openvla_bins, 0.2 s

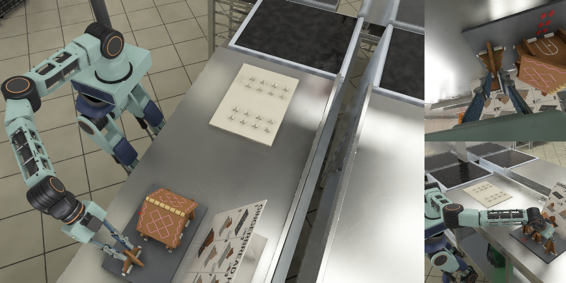R -260 314 973, 54 67 52, 42 -74 52, 22. Base. Camera 1092, 0 -57 -82

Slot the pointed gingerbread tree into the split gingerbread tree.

128 128 128 128 128 128 51 128 128 128
